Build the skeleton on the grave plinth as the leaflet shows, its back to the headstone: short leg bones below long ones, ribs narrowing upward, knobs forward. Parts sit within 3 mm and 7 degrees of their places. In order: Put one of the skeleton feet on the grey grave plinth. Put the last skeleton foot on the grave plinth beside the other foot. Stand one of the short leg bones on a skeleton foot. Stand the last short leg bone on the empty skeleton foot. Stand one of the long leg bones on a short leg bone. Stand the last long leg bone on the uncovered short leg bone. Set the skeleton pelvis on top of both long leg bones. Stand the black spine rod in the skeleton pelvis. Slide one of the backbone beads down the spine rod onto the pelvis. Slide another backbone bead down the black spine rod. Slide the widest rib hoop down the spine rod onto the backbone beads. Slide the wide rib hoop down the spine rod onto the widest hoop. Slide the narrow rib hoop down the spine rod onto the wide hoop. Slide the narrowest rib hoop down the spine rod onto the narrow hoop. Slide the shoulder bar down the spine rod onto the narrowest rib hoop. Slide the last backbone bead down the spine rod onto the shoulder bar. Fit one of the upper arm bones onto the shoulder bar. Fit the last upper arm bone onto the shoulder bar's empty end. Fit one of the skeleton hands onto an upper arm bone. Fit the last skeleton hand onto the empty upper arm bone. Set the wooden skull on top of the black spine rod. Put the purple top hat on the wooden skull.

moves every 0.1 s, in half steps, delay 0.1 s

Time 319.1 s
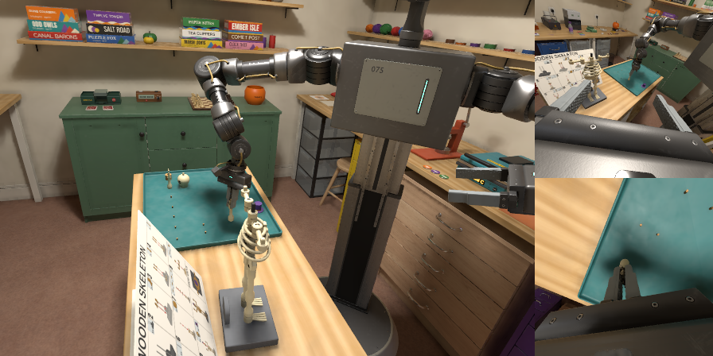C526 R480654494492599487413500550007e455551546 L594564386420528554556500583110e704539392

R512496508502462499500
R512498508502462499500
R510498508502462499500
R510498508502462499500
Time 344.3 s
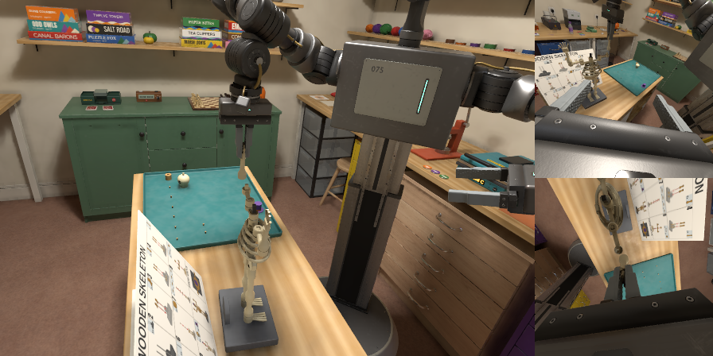C526 R492575426500600500402500478007e481491485 L594564386420528554556500583110e704539392

R509502491
R519506485
R519512485
R509518491
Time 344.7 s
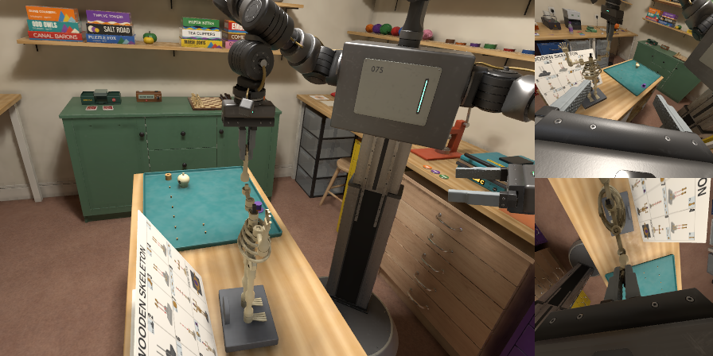C526 R494576424500600500402500478007e482492483 L594564386420528554556500583110e704539392

R504518498
R499518503
R499516503
R498514501
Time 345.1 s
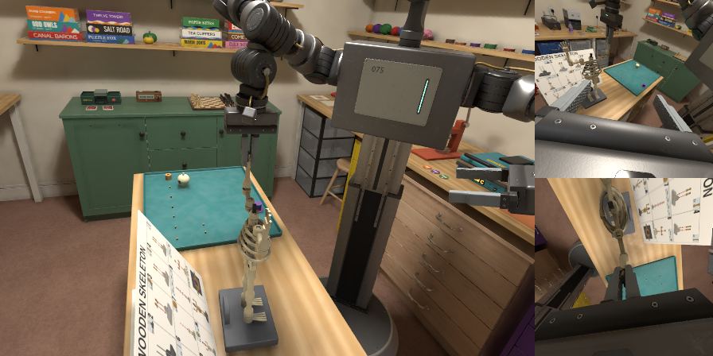C526 R495579423500600500402500478007e482494481 L594564386420528554556500583110e704539392

hold
hold
hold
R501500502
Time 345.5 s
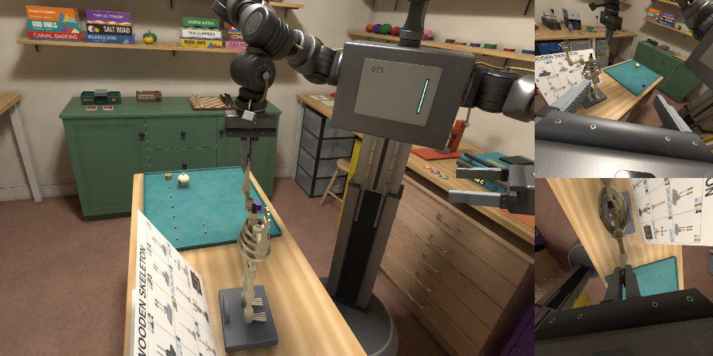C526 R495581423500600500402500478007e481495481 L594564386420527554556500583110e704539392

hold
R500500500500500500510
R500500500500500500508
hold
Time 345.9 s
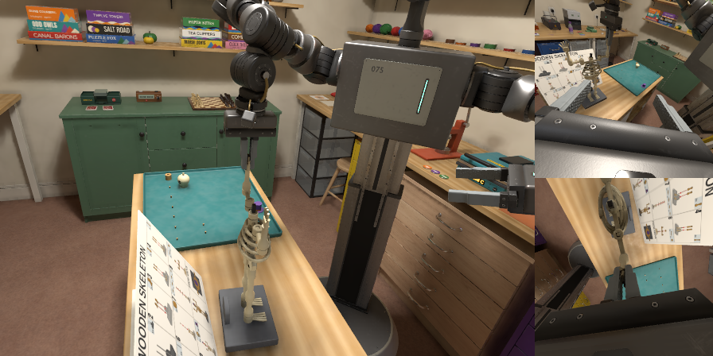C526 R495581423500600500402500478011e481495481 L594564386420528554556500583110e704539392

hold
R500486500
R500464500
R493448510500504500500
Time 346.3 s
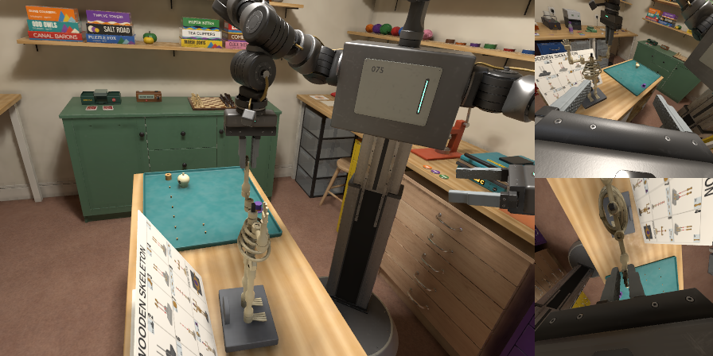C526 R495579423500600500402500478015e481495481 L594564386420528554556500583110e704539392

R485446529498512501500e499456538
R470472551497520499500e481464559
R457516570497528499500
R448550583497532499500
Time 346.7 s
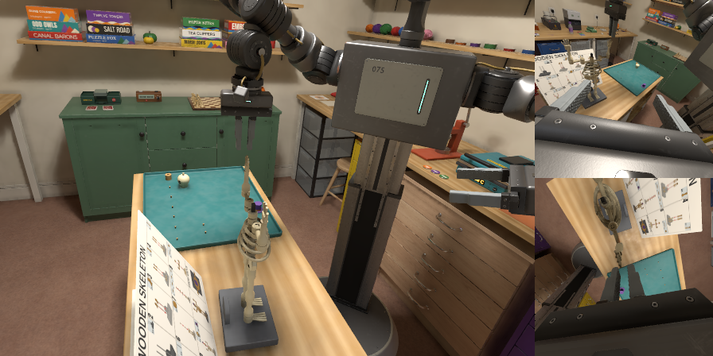C526 R491571430500600499401500488015e481487489 L595564386420527554556500583110e704539392

R444562585497534499500
R445562582497534499540
R449560582498534501540
R451560586498534501540
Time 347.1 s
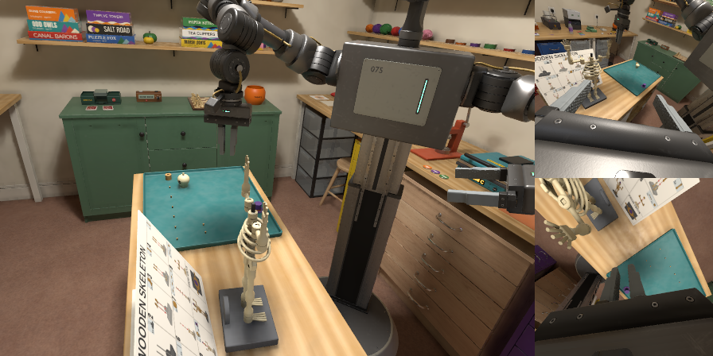C526 R479584447500600497401500513023e467495505 L594564386420528554556499583110e704539392

R451558586496534502538e461544583
R451558586496536502500e467544587
R450556588496538502500e472548589
R451556590498538501500e476554592
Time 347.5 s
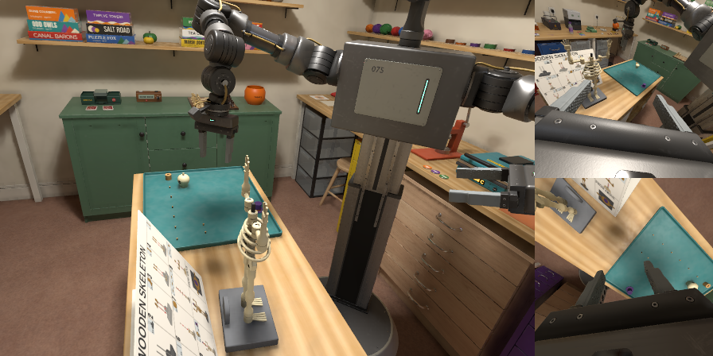C526 R469596465498600495407500537069e459505522 L594564386420528554556500583110e704539392

R453554589498538501500e481562594
R454554589498540501500e487570593
R454552589499540503500
R455550590497540503500
